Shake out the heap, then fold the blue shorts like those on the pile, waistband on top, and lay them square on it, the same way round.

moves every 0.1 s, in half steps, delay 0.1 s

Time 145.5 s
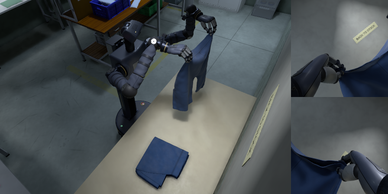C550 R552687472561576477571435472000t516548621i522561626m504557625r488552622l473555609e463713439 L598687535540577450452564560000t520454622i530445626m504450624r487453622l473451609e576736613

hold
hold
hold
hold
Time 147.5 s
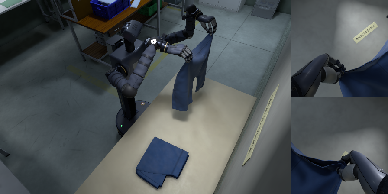C550 R552687472561576477571435472000t516548621i522561626m504557625r488552622l473555609e463713439 L598687535540577450452564560000t520454622i530445626m504450624r487453622l473451609e576736613

hold
hold
hold
hold
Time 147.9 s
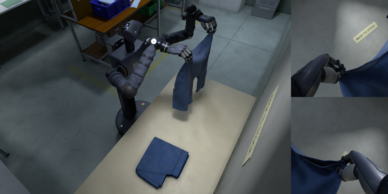C550 R552687472561576477571435472000t516548621i522561626m504557625r488552622l473555609e463713439 L598687535540577450452564560000t520454622i530445626m504450624r487453622l473451609e576736613

hold
hold
hold
hold
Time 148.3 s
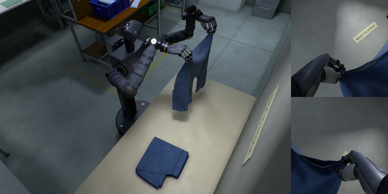C550 R552687472561576477571435472000t516548621i522561626m504557625r488552622l473555609e463713439 L598687535540577450452564560000t520454622i530445626m504450624r487453622l473451609e576736613

hold
hold
hold
hold
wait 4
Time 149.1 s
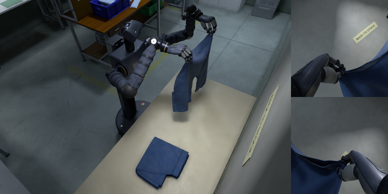C550 R552687472561576477571435472000t516548621i522561626m504557625r488552622l473555609e463713439 L598687535540577450452564560000t520454622i530445626m504450624r487453622l473451609e576736613

hold
hold
hold
hold
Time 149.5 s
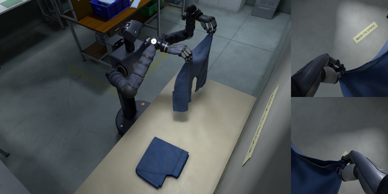C550 R552687472561576477571435472000t516548621i522561626m504557625r488552622l473555609e463713439 L598687535540577450452564560000t520454622i530445626m504450624r487453622l473451609e576736613

hold
hold
hold
hold
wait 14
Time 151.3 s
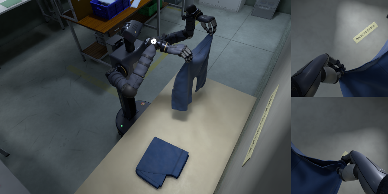C550 R552687472561576477571435472000t516548621i522561626m504557625r488552622l473555609e463713439 L598687535540577450452564560000t520454622i530445626m504450624r487453622l473451609e576736613

hold
hold
hold
hold
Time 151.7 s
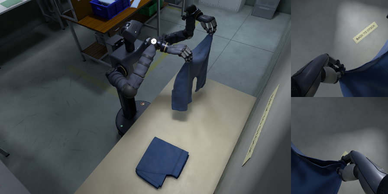C550 R552687472561576477571435472000t516548621i522561626m504557625r488552622l473555609e463713439 L598687535540577450452564560000t520454622i530445626m504450624r487453622l473451609e576736613

hold
hold
hold
hold
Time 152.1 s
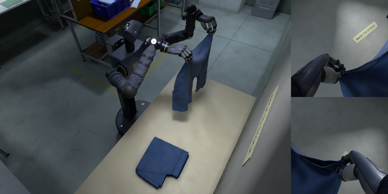C550 R552687472561576477571435472000t516548621i522561626m504557625r488552622l473555609e463713439 L598687535540577450452564560000t520454622i530445626m504450624r487453622l473451609e576736613

hold
hold
hold
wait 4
R494494500500500502500 L496494506
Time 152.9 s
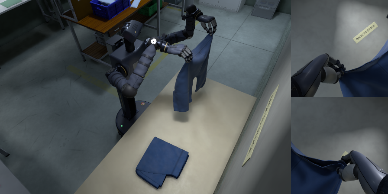C550 R552687472561576477571435472000t516548621i522561626m504557625r488552622l473555609e463713439 L598687535540577450452564560000t520454622i530445626m504450624r487453622l473451609e576736613

R488490501500502504500 L493488509
R482486504 L489486515
R477486508500500500500 L484488519
R475492508 L482492519
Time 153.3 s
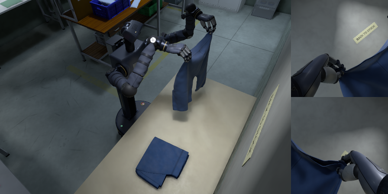C550 R550686473559577476572436472000t516548621i522561626m504557625r488552622l473555609e463712440 L597686536540577450452564560000t520454622i530445626m504450624r487453622l473451609e575734613

R477498508 L485496517
R483498507 L487498513
R494490503 L495490508
R519444486 L521442488
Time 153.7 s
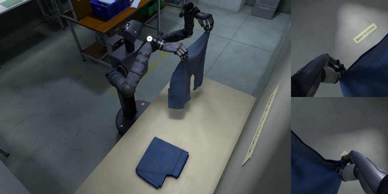C550 R546685474559577476572436472000t516548621i522561626m504557625r488552622l473555609e461711439 L594685540540577450452564560000t520454622i531445626m504450624r487453622l473451609e575734615

R545392466 L547392468e494414429
R552376456 L554378458
R533418471 L533420471500498498500
R507476493 L507476493
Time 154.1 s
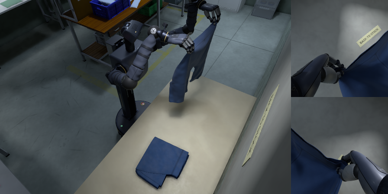C550 R553666469559578477572437472000t516548621i522561626m504557625r488552622l473555609e465701448 L602666535539577450452564561000t520454622i531445626m504450624r487453622l473451609e573718602

R481544516e495532469 L480544518
R459602533 L461602535
R451628538 L451630540
R457604529 L457604533m501507497
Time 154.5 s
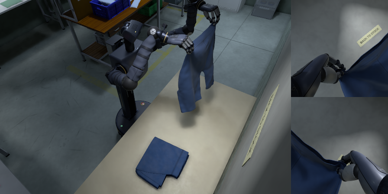C550 R550674471559577476571436472000t516548621i522561626m504557625r488552622l473555609e464706444 L599673537541576450452564560000t520454622i531445626m504450624r487453622l473451609e574725607

R475548514 L475548516
R502478494 L504478494
R534412473 L534414473
R551374460 L551374460
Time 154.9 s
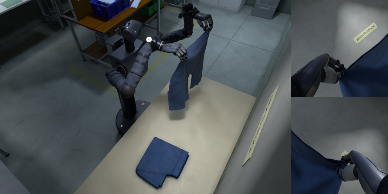C550 R546685474560577476571436472000t516548621i522561626m504557625r488552622l473555609e461711439 L594684540541576450452565559000t520454622i531445626m504450625r487453622l473451609e575734615

R547380462 L547382464
R524430480 L524432482
R498494502e506504502 L498496504
R472564524e489542461 L472566524e516560551
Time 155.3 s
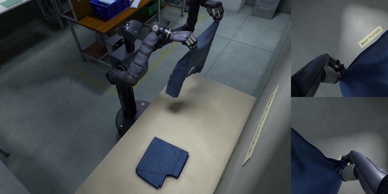C550 R555664467559578477572437471000t516548621i522561626m504557625r488552622l473555609e466699450 L603663533539577450452563561000t520454622i531445626m504450625r487453622l473451609e572715599

R455616534e475564440 L457618537e517598588
R449630538 L451632540
R464584525 L462586527
R483528511 L481528512
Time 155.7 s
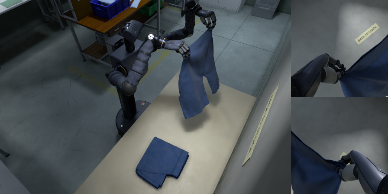C550 R547684474560577476571436472000t516548621i522561626m504557625r488552622l473555609e461711439 L596683539541576450452565560000t520454622i531445626m504449625r487453622l473451609e575733615

R488502505 L487502507
R485500507 L487502509
R489498507 L489500509
hold
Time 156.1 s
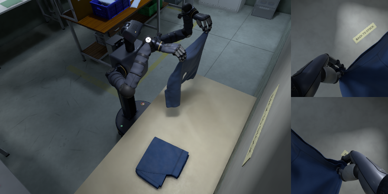C550 R544688475559577476571436472000t516548621i522561626m504557625r488552622l473555609e460712438 L592687541541576450452564560000t520454622i531445626m504449625r487453622l473451609e574736618

R498498502
hold
hold
hold
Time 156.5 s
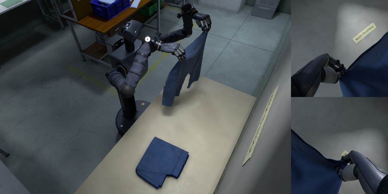C550 R543687476559577476572436472000t516548621i522561626m504557625r488552622l473555609e460712438 L591687542541577450452564560000t520454622i531445626m504449625r487453622l473451609e574735619

hold
hold
hold
hold
